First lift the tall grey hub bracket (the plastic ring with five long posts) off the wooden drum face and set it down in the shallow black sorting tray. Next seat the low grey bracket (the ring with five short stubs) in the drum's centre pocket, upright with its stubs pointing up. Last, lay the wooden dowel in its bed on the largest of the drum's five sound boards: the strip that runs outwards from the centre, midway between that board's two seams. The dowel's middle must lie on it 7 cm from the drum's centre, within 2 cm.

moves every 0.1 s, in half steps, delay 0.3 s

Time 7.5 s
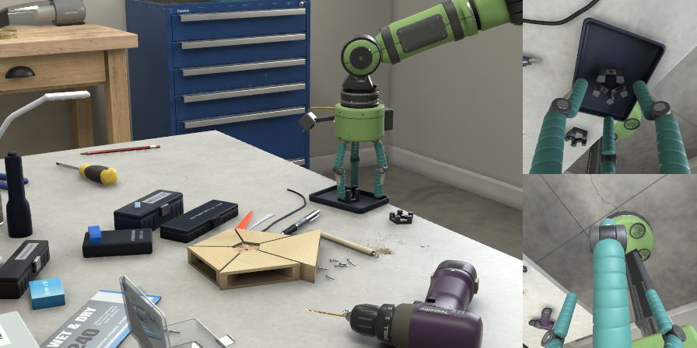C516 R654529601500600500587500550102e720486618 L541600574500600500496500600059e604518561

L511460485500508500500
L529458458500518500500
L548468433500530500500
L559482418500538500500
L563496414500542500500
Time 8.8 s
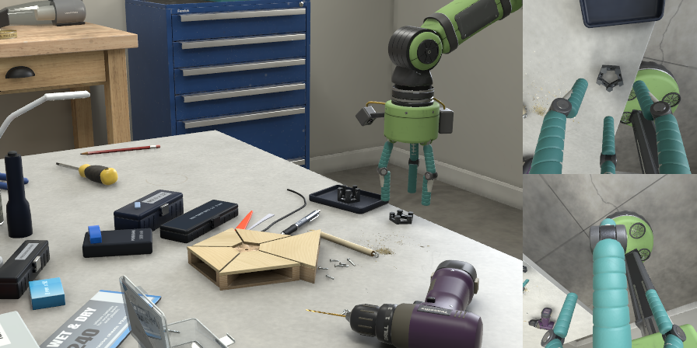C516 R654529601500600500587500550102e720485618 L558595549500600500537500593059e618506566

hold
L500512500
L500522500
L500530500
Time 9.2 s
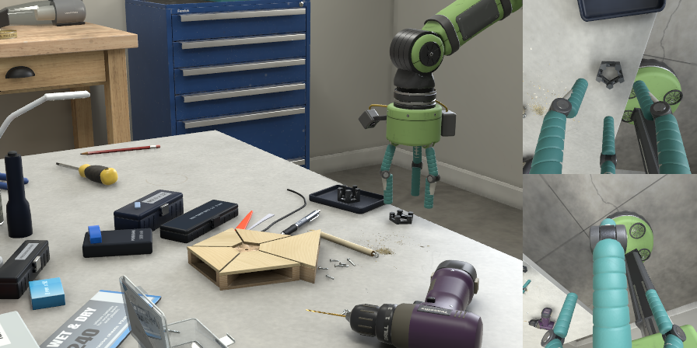C516 R654529601500600500587500550102e720485618 L559596548500600500538500593059e617506566

L500528500
L500524500
L502520500
L500512500
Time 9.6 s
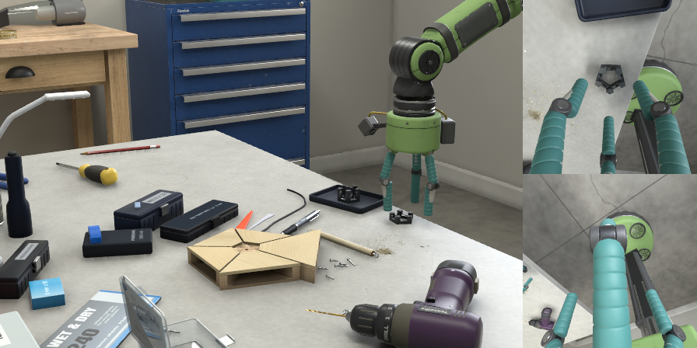C516 R654529601500600500587500550102e720485618 L558600548500600500538500593059e617509566

hold
hold
L500500500
hold
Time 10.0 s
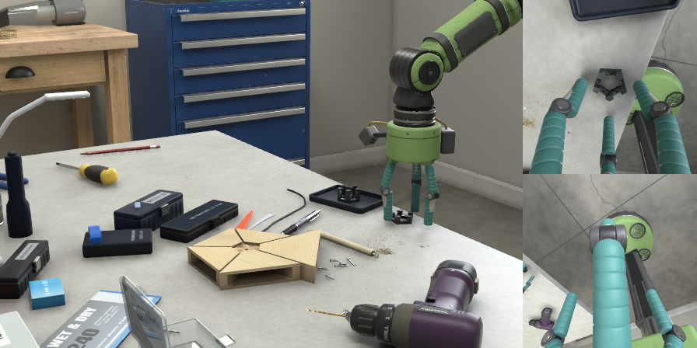C516 R654529601500600500587500550102e720485618 L559603548500600500538500593059e616510566

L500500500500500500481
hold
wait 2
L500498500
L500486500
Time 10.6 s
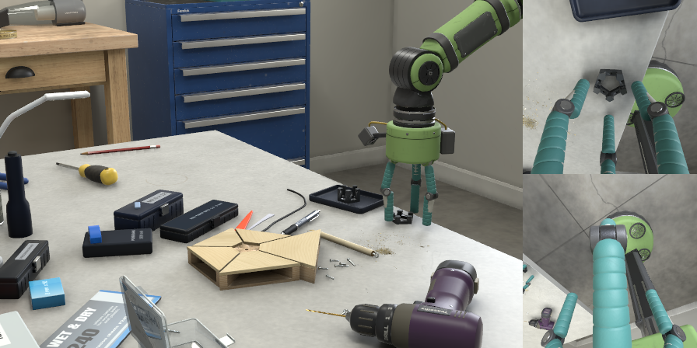C516 R654529601500600500587500550102e720485618 L559603548500600500538500593044e616510566

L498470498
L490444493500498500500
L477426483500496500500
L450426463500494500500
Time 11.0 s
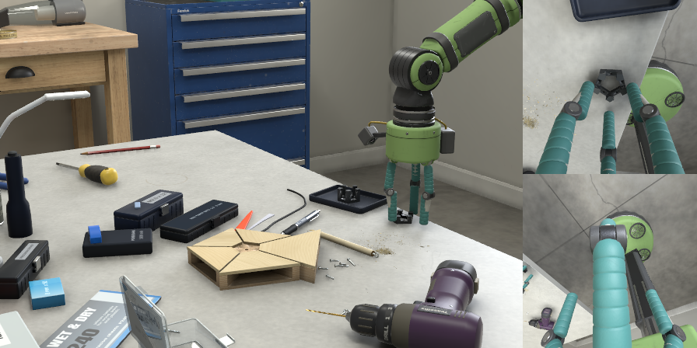C516 R654529601500600500587500550102e720485618 L558601548500600500538500593043e617509566

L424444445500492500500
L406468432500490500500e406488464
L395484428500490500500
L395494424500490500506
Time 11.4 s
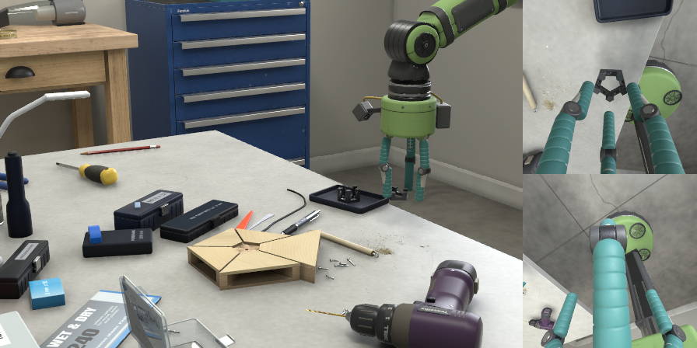C516 R654529601500600500587500550102e720485618 L551588543500600500534500594044e611503565

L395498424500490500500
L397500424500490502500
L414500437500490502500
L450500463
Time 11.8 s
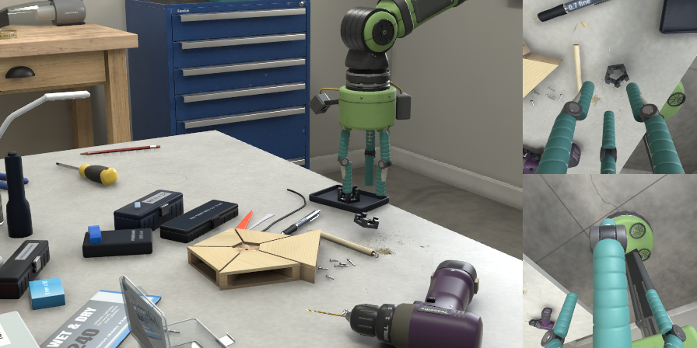C516 R654529601500600500587500550102e721485618 L534586531501600500529500596040e591504555

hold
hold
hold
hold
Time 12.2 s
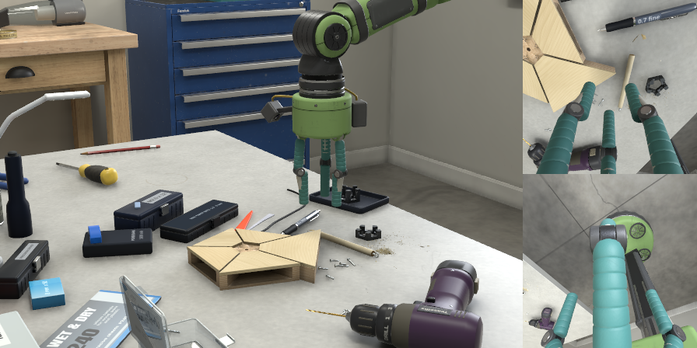C516 R654529601500600500587500550102e720485618 L520586522501600500524500597040e581507547

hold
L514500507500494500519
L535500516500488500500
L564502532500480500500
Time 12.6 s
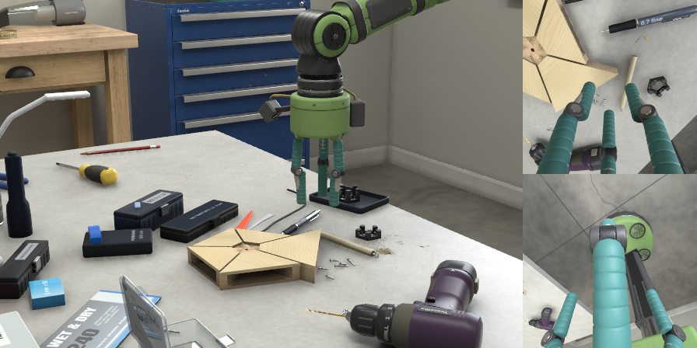C516 R654529601500600500587500550102e720485618 L520586522500600500524500597040e581507547

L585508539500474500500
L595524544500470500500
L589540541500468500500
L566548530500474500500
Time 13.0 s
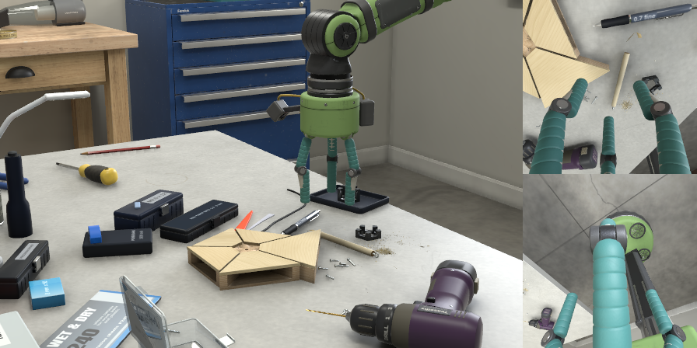C516 R654529601500600500587500550102e720485618 L528586525500600500516500599059e589505554

L541546517500480498500
L518530507
hold
L500502502500500500500
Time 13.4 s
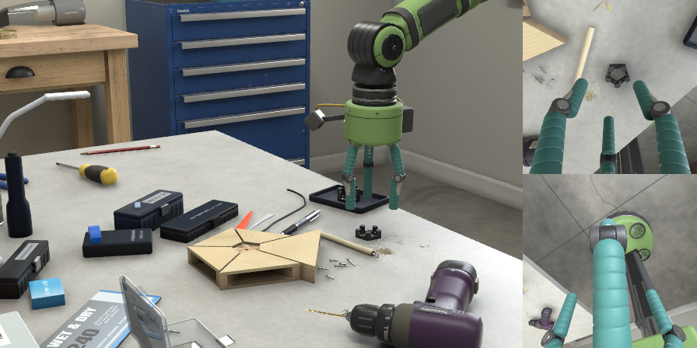C516 R654529601500600500587500550102e720485618 L542593532499600500498500600059e600507560

hold
hold
L500512500
L500522500
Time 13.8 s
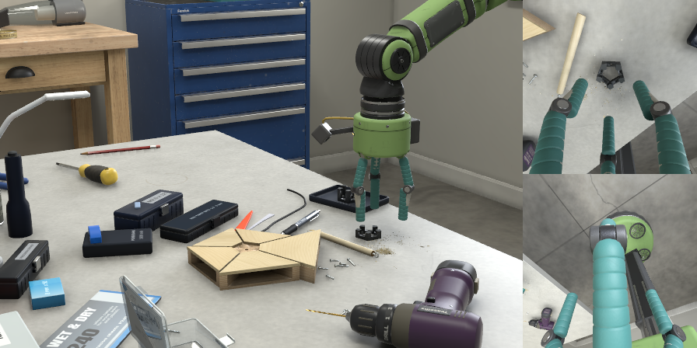C516 R654529601500600500587500550102e720485618 L544596532500600500494500600059e600508560

L500530500
L498528500
L498524500
L500520500
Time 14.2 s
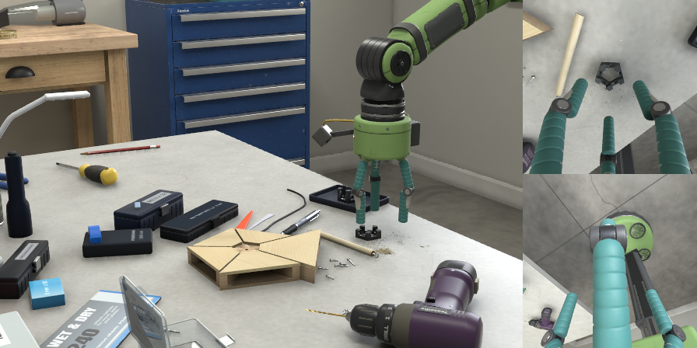C516 R654529601500600500587500550102e720485618 L544598532500600500495500600059e600510560

hold
hold
L500500500
hold
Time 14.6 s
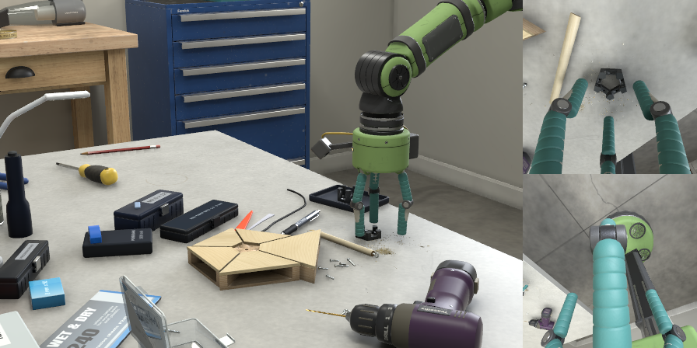C516 R654529601500600500587500550102e720485618 L544603532500600500495500600059e599513559

hold
L500500500500500500481
hold
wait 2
L500494500
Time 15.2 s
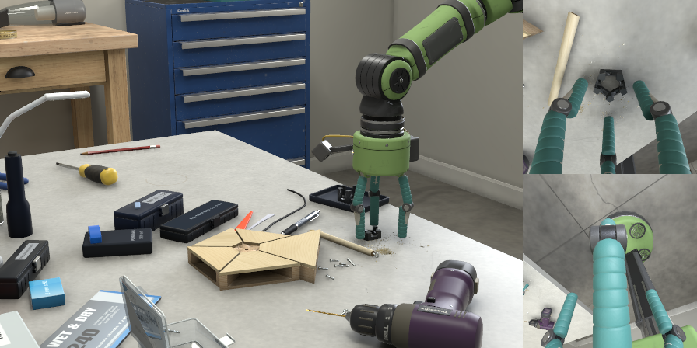C516 R654529601500600500587500550102e720485618 L544603532500600500495500600049e599513559

L500484500
L496464498
L492444495500502500500
L475434484500506500500
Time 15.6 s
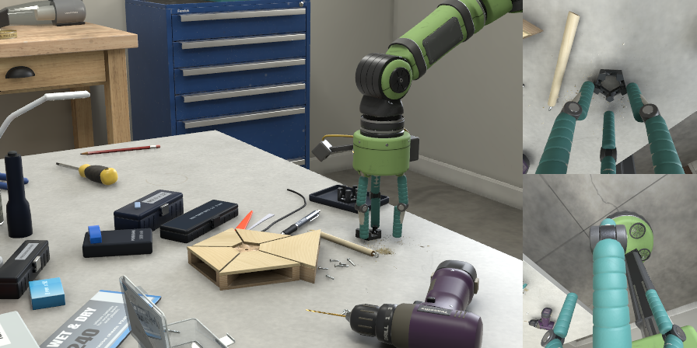C516 R654529601500600500587500550102e720485618 L544602532500600500495500600043e599512559

L450434471500510500500
L425446455500510500500
L408464446500512500500
L402482442500512500500
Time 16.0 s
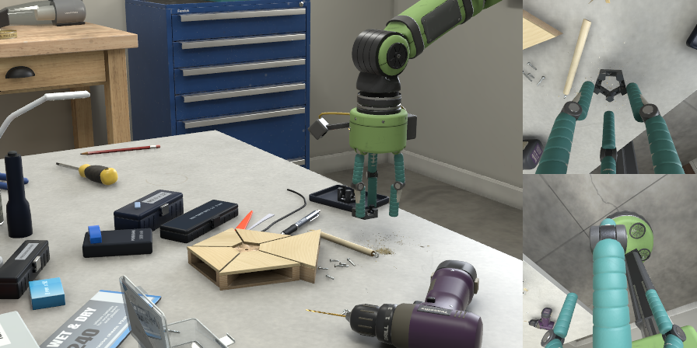C516 R654529601500600500587500550102e720485618 L540591530500600500498500600043e597506559

L400494440500512500500
L400500440500512500500
L400502440500512502500
L404510442500512502500
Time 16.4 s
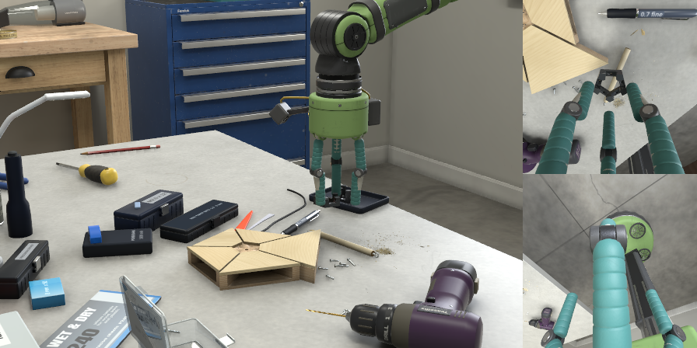C516 R654529601500600500587500550102e721485618 L522586520501600500505500600043e582507548

L409518448500512502500
L425526457500510502500
L446530469502508502500
L469526484
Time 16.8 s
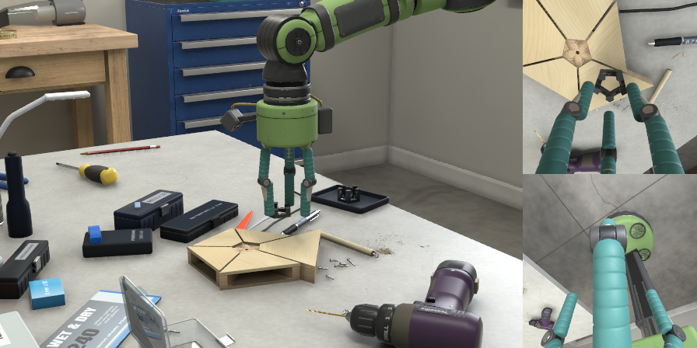C516 R654529601500600500587500550102e721485618 L505588510501600499513500599043e569512530

hold
L496506500500500502500
hold
hold
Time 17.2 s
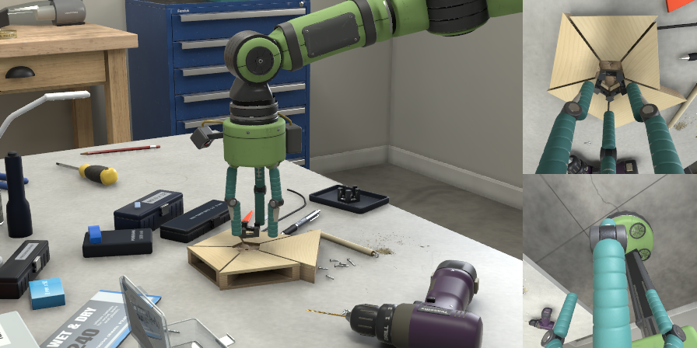C516 R654529601500600500587500550102e721485618 L497592506501600500517500599043e564517517

hold
L500510500
L500520500
L500526500
L500522500
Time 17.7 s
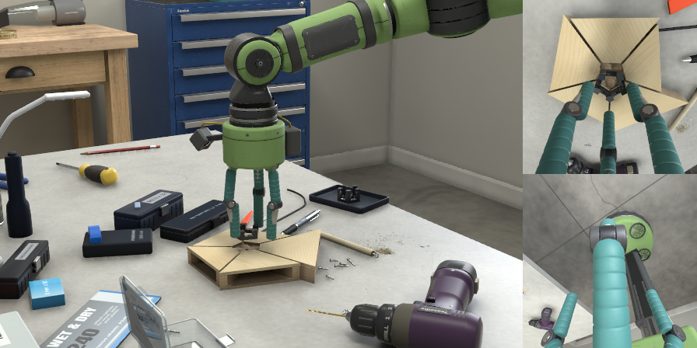C516 R654529601500600500587500550102e720485618 L497592506500600500516500599043e564518517

L500518502
L500514502
hold
hold
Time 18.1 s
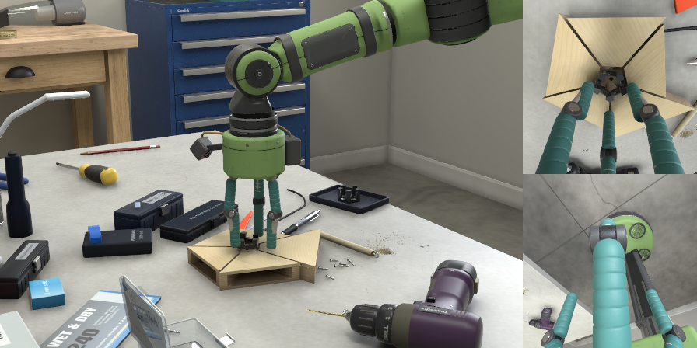C516 R654529601500600500587500550102e720485618 L497596506500600500516500599043e564520515

hold
L500502500500500500516
hold
hold
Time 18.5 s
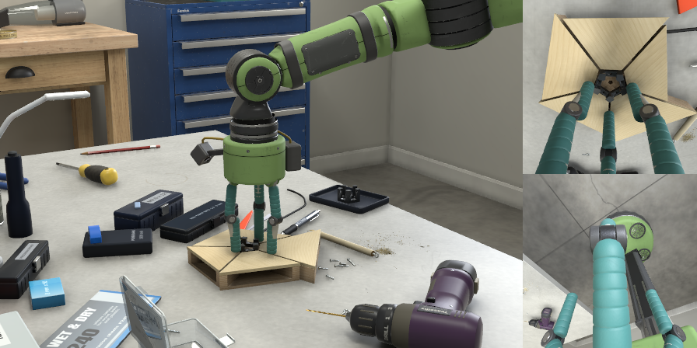C516 R654529601500600500587500550102e720485618 L497598506500600500516500599043e564521515

hold
L500496500
L500484500
L502472502
L523462515500494500500
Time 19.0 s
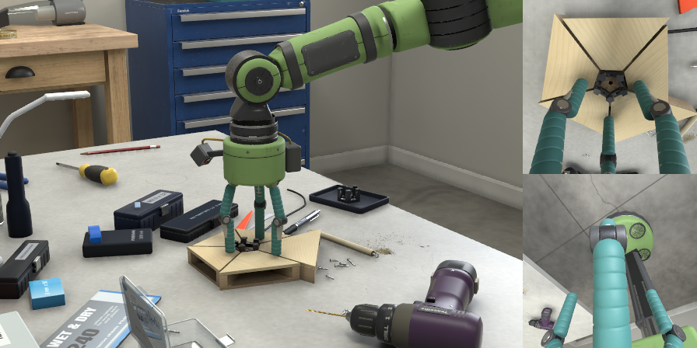C516 R654529601500600500587500550102e720485618 L497598506500600500516500599059e564521515

L550462531500488500500
L575470545500480500500
L589482553500474500500
L596496554500470498500
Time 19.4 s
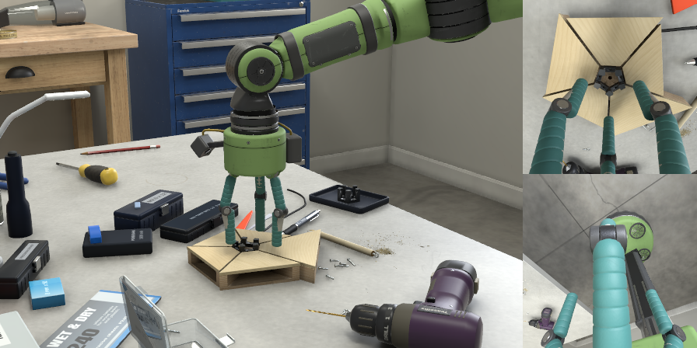C516 R654529601500600500587500550102e720485618 L499593507500600500514500599059e566516524

L598504554498470498500
L591514550498472498500
L583522547498476498500
L562528536500480498500
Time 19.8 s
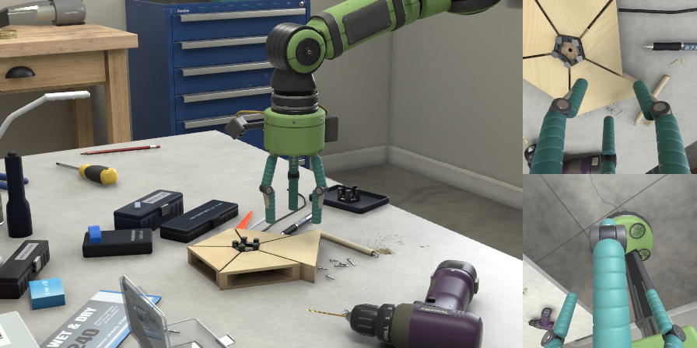C516 R654529601500600500587500550102e720485618 L515590516499600501499499600059e578510543

L542528523500486498500
L521520509
L506512504500496500500
hold
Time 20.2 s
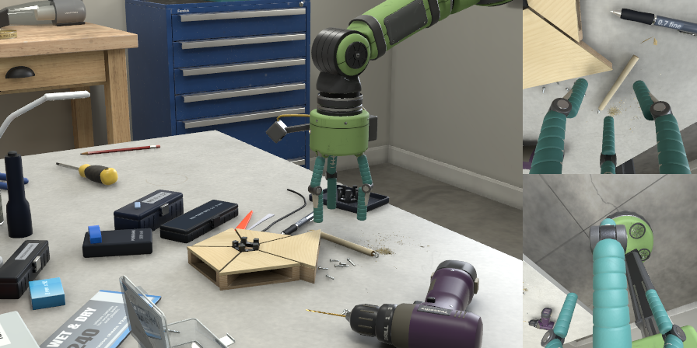C516 R654529601500600500587500550102e720485618 L529594524500600500484500599059e588510552

L500500500
hold
L500502500500500498482
L500514500
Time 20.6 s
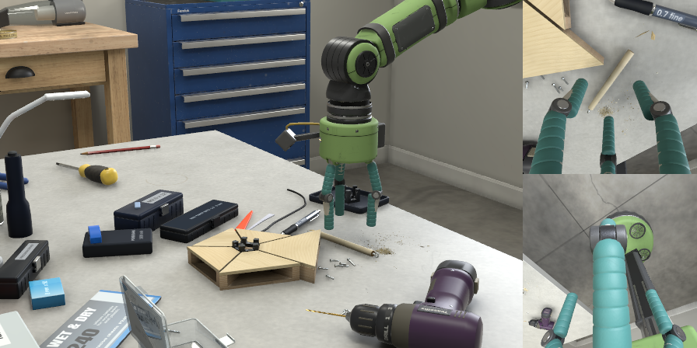C516 R654529601500600500587500550102e720485618 L531596525500600500481500598059e589511553

L500526500
L500532500
L500530502
L500528500
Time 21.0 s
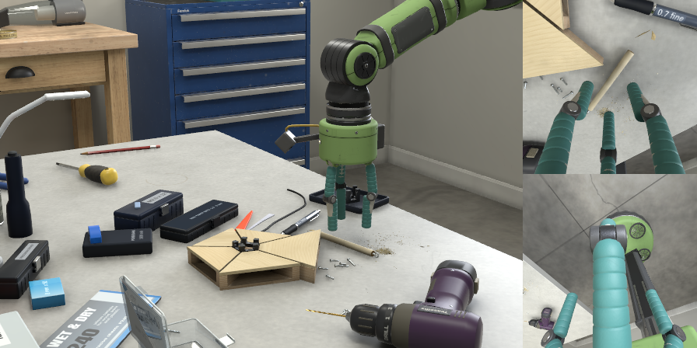C516 R654529601500600500587500550102e720485618 L531598525500600500481500598042e588512552

L500522500
L500514500
hold
hold
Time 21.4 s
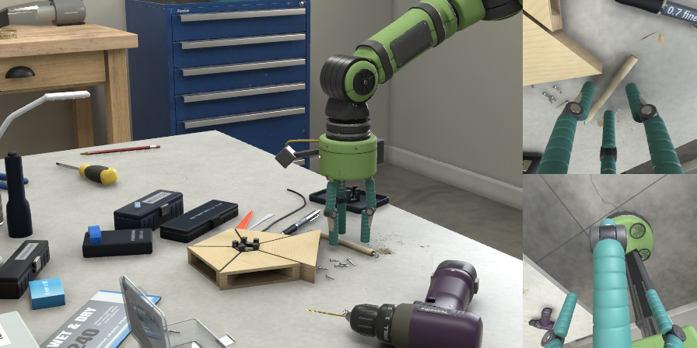C516 R654529601500600500587500550102e720485618 L531603525500600500481500598041e588515551

hold
L500500500500500502470
hold
hold
hold
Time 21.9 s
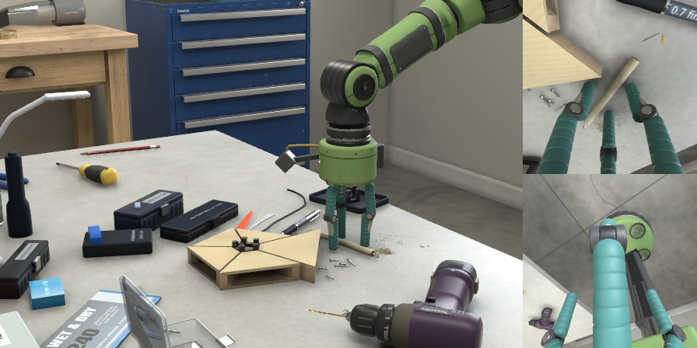C516 R654529601500600500587500550102e720485618 L531604525500600500481500598040e588516551

hold
hold
L500498500
L500488500
L500474500
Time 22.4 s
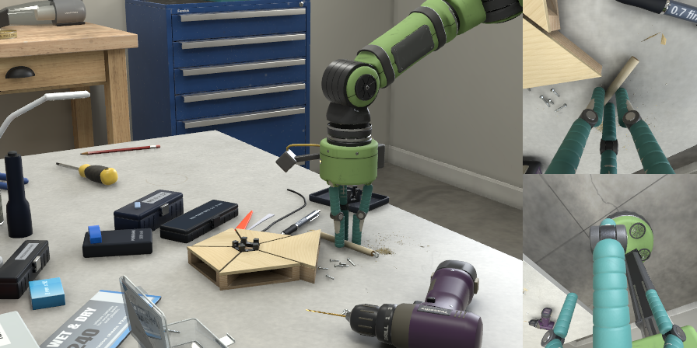C516 R654529601500600500587500550102e720485618 L531604525500600500481500598016e588516551

L498450498500498500500e500462506
L494434494500490498500
L479434479500468498500
L464448462500446498500
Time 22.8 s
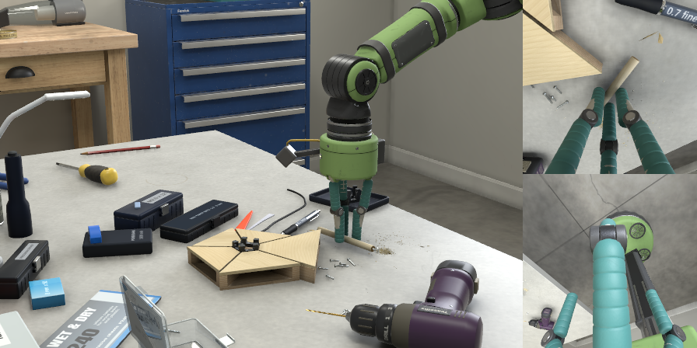C516 R654529601500600500587500550102e720484618 L531600525499600500481500598016e588513552

L447470449500430500500
L440490446500426500500
L440504444500428500500
L445512449500434500500
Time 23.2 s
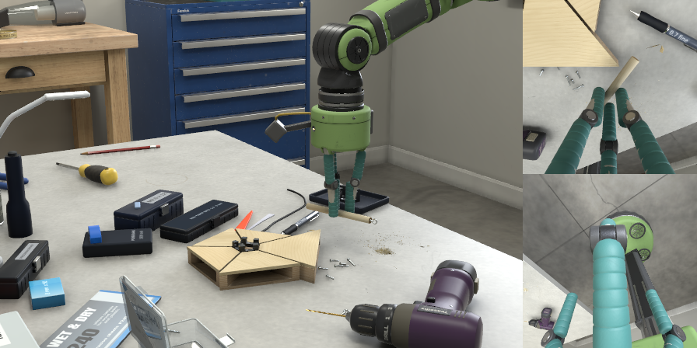C516 R654529601500600500587500550102e720484618 L525589519500600500454500589016e583507549

L457514461500448502500
L470514472500462502500
L485510485500478502500
hold
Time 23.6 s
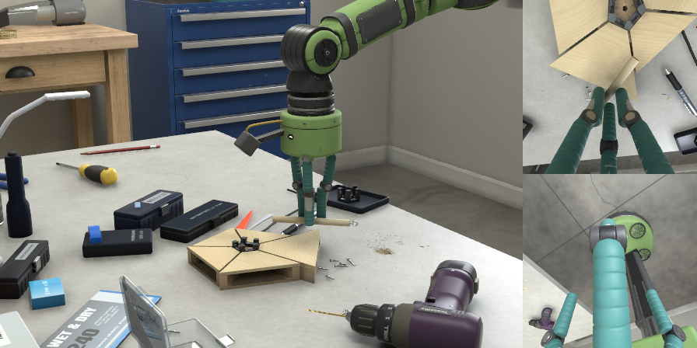C516 R654529601500600500587500550102e721484618 L515591510501600500422501563016e574511538

hold
hold
L500510500
L500522500500500500500
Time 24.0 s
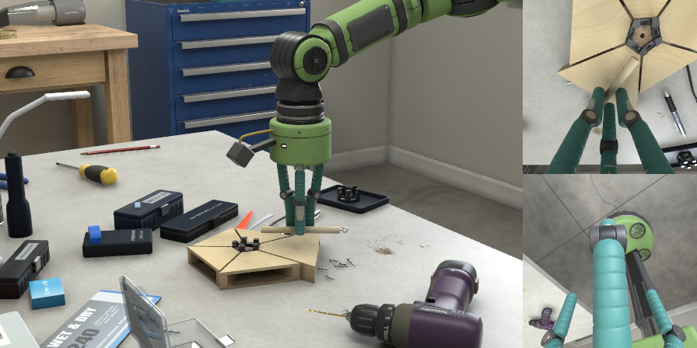C516 R654529601500600500587500550102e720484618 L513592508500600500416500555016e573512536

L500526500
L500522500
L498516500
L500512500
L500508500
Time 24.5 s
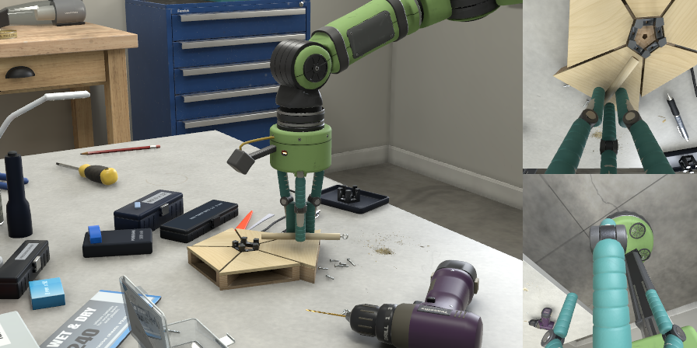C516 R654529601500600500587500550102e720484618 L513596508500600500416500555016e573514535

hold
hold
hold
L500502500500500500518
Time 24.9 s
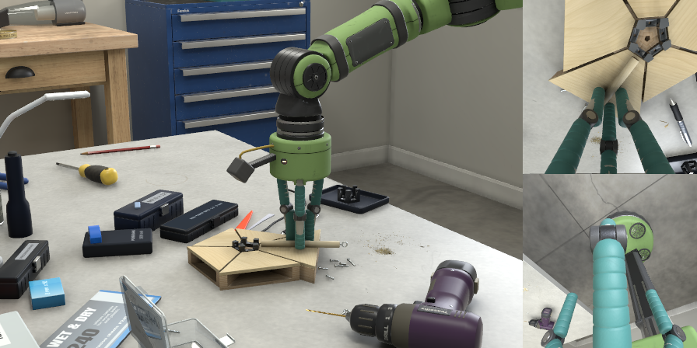C516 R654529601500600500587500550102e720484618 L513597508500600500416500555016e573515535

hold
hold
hold
L500496500
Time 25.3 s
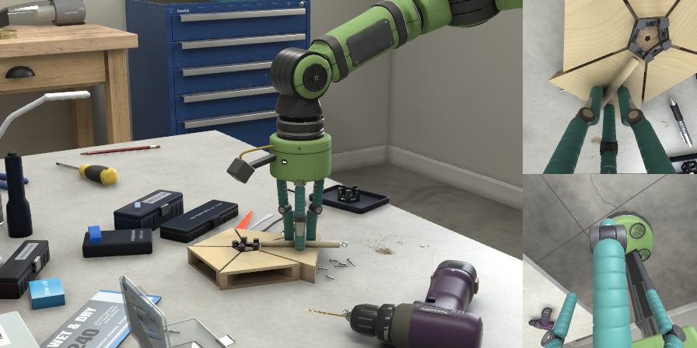C516 R654529601500600500587500550102e720484618 L513598508500600500416500555034e573516535

L500488500
L500476500
L502458500
L506438500
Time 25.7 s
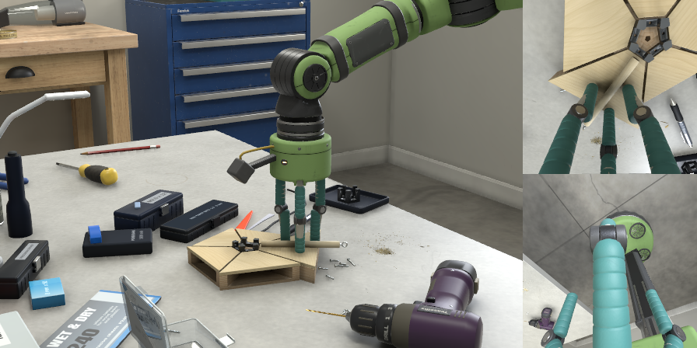C516 R654529601500600500587500550102e720484618 L513597508500600500416500555034e573515535

L518418499
L532404498
L546404495
L552412495
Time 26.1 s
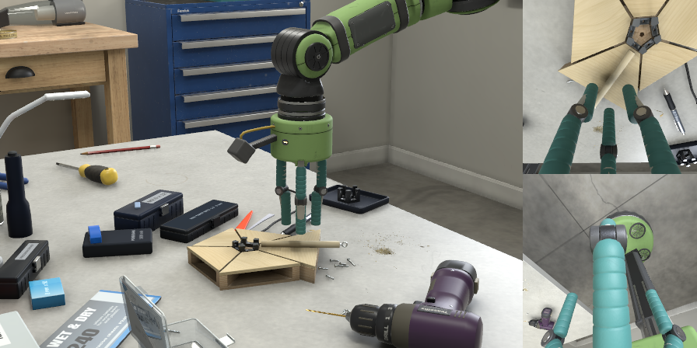C516 R654529601500600500587500550102e720484618 L515585508500600500416500555034e574509538

L550432493
L538452496
L522476497
hold
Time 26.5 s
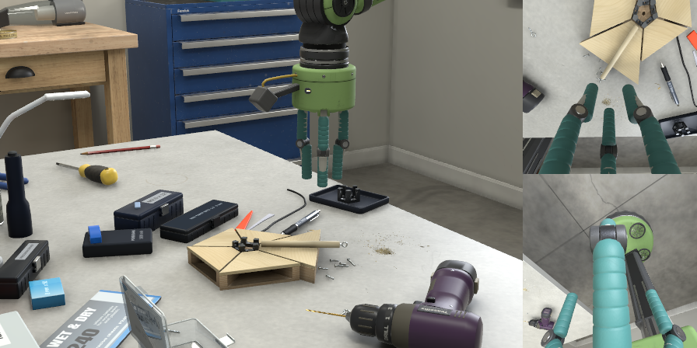C516 R654529601500600500587500550102e720484618 L522571507499600500416499555034e580498545

hold
hold
hold
L500500500
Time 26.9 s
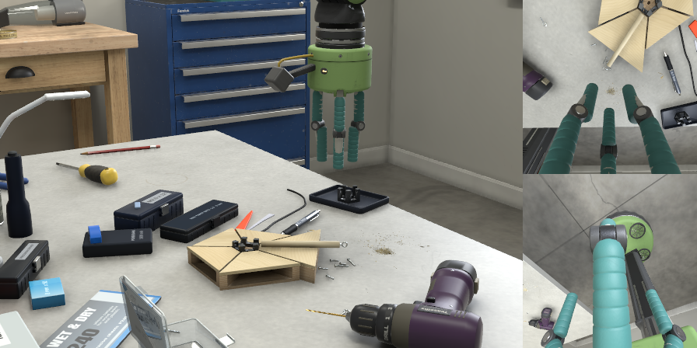C516 R654529601500600500587500550102e720484618 L525568507500600500416500555034e581495546

hold
hold
hold
hold
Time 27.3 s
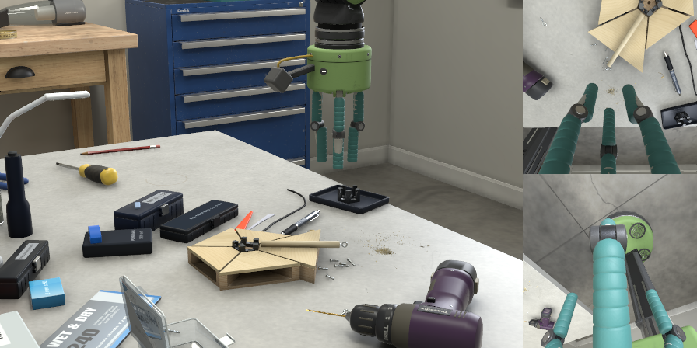C516 R654529601500600500587500550102e720484618 L525568507500600500416500555034e581496546

hold
hold
hold
hold
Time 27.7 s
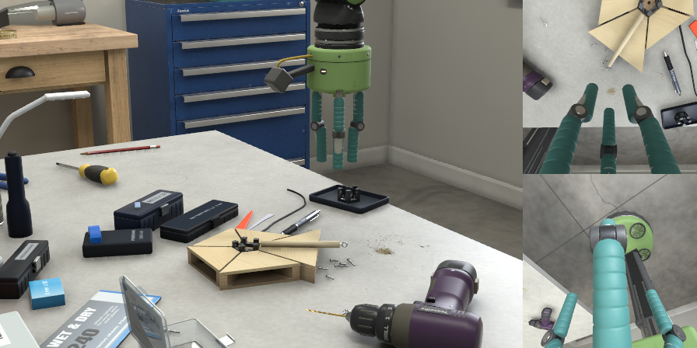C516 R654529601500600500587500550102e720484618 L525568507500600500416500555034e581496546

done
